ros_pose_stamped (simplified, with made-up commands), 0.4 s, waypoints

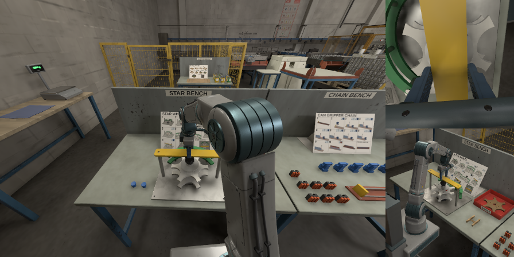R 507 129 208, 0 0 -100, -100 10 0, 49. Base. Camera 12 144 688, 83 -6 -56, -7 -100 0
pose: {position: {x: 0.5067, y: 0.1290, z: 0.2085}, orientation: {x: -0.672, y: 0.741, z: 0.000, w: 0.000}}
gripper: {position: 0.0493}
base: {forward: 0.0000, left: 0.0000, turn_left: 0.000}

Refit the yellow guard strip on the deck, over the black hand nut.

pose: {position: {x: 0.5057, y: 0.1293, z: 0.1986}, orientation: {x: -0.671, y: 0.742, z: 0.003, w: 0.002}}
gripper: {position: 0.0377}
base: {forward: 0.0000, left: 0.0000, turn_left: -0.001}
